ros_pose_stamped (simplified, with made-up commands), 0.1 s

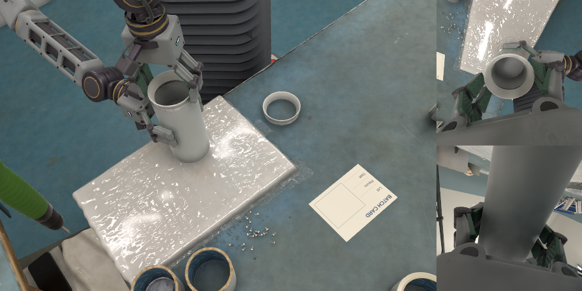R 596 27 112, 40 91 0, -91 40 0, 89. L 592 20 211, 0 0 -100, -9 -100 0, 88. Camera 1044 241 742, -52 -18 -84, -14 98 -12
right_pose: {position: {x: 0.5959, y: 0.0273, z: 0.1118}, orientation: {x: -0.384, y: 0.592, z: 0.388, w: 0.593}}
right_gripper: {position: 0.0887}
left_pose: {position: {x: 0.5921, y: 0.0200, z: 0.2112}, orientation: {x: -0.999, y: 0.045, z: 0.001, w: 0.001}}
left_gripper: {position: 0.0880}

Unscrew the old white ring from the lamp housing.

right_pose: {position: {x: 0.5961, y: 0.0272, z: 0.1124}, orientation: {x: -0.382, y: 0.592, z: 0.389, w: 0.593}}
right_gripper: {position: 0.0789}
left_pose: {position: {x: 0.5921, y: 0.0203, z: 0.2105}, orientation: {x: -0.990, y: -0.142, z: 0.001, w: 0.001}}
left_gripper: {position: 0.0796}
